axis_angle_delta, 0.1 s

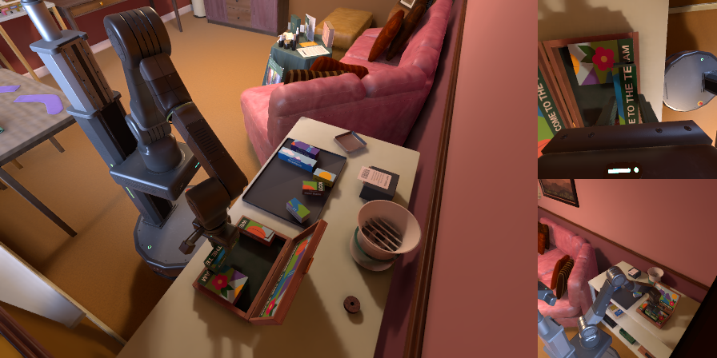R 484 -305 94, 0 0 -100, -99 16 0, 37. Base. Camera 722 -572 768, -22 62 -76, 94 33 0

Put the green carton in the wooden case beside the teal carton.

position: 0.1 0.0 -0.1; rotation: 0.15 0.17 -0.97 0.3; gripper: 3.6
base: 0.0 0.0 0.0
